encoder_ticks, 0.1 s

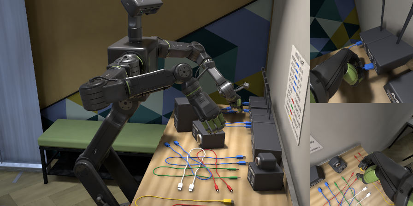R joints 93 96 -82 126 -108 71 -82, 415 -394 290, 29 46 -84, 60 -77 -22, 19, tips 15 30 125, 21 64 125, 4 64 125, -12 65 122, -27 67 109. L joints 77 51 -113 89 -144 75 -21, 533 411 28, 42 1 -91, -1 -100 -2, 0, tips 14 -37 104, 20 -46 105, 7 -45 63, -10 -43 56, -22 -42 51. Torso joints 459. Base. Camera 440 -1563 794, -20 92 -35, 98 21 0
3111,3138,1116,3480,824,2861,1118,19,15,30,125,21,64,125,4,64,125,-12,65,122,-27,67,109,2920,2631,760,3062,406,2901,1814,0,14,-37,104,20,-46,105,7,-45,63,-10,-43,56,-22,-42,51,459,0,0,2048

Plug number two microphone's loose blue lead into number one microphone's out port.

3110,3136,1115,3479,823,2860,1118,20,15,30,125,21,64,125,4,64,125,-12,65,122,-28,67,109,2928,2620,753,3054,415,2902,1821,0,20,-56,93,24,-29,90,7,-45,63,-11,-43,56,-21,-41,52,460,0,0,2048
